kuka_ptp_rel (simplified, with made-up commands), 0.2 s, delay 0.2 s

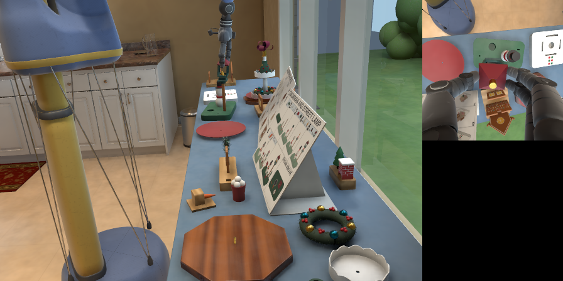R joints 98 32 -110 109 -62 5 117, 702 -54 294, -3 19 -98, 65 75 13, 53, tips 0 -38 176, 15 37 178, -15 37 178. Torso joints 914. Base. Camera -254 -1685 570, 43 83 -35, 87 -49 -8

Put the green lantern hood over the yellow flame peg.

PTP_REL {A1 0.02, A2 -0.61, A3 -0.39, A4 -0.17, A5 0.46, A6 -0.10, A7 0.39}
GRIP(38.3)
SET_base({forward 0.0, left 0.0, turn_left -0.05})
